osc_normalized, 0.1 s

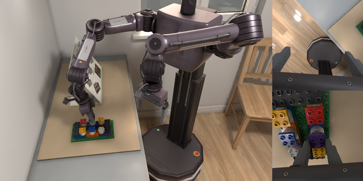R 551 -205 883, -17 16 -97, -67 -75 -1, 31. L 509 143 1113, 0 0 -100, 0 -100 0, 110. Base. Camera 1034 518 1730, -59 -51 -62, -66 75 0

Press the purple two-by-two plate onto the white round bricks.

[0.000, 0.000, -0.019, 0.000, 0.000, 0.000, 1.00, 0.000, 0.000, 0.000, 0.000, 0.000, 0.000, -1.00, 0.000, 0.000, 0.000]
